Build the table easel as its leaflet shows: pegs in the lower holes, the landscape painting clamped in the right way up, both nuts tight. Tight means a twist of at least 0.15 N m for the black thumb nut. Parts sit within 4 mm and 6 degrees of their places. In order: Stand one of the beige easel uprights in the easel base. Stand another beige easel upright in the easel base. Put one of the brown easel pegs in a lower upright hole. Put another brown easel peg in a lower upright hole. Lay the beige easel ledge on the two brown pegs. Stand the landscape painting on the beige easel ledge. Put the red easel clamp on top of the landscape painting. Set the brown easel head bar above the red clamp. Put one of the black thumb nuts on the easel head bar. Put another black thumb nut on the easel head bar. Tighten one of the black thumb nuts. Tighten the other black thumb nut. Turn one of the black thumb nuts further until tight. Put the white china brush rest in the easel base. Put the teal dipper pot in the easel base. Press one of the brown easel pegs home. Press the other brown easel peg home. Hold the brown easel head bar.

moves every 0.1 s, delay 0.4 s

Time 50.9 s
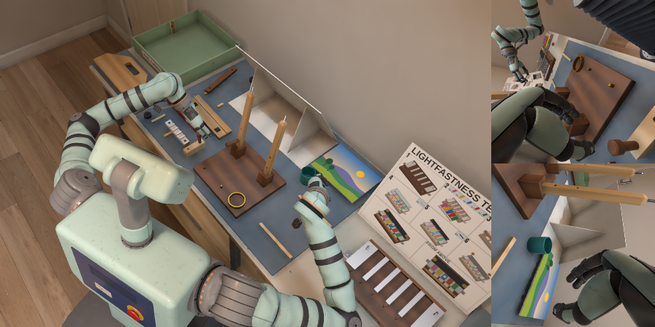C554 R562758411560577523478489597033t513517604i518562606m503562605e561759316 L464767480516598512438501579036t513485605i518436606m503436605e382735457

L498498501498500503500
L499498500500500501500
hold
hold
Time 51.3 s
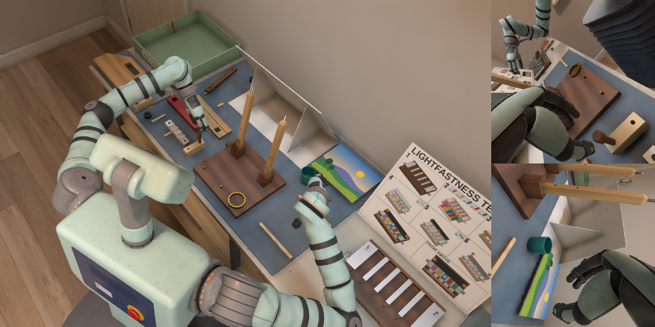C554 R562758411560577523478488597033t513517604i518562606m503562605e561759316 L461767483500600500438500579036t513485605i518436606m503436605e392729459

L499506498
L499514498
L499518499
L500520499
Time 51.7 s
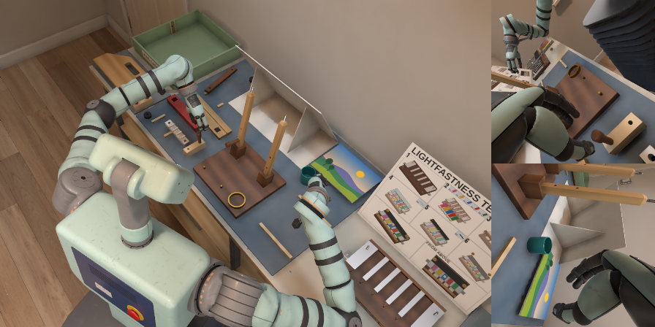C554 R562758411560577523478488597033t513517604i518562606m503562605e561759316 L461767483500600500438500579036t513485605i518436606m503436605e392729459

L500516498
L499510498
L499504499
hold
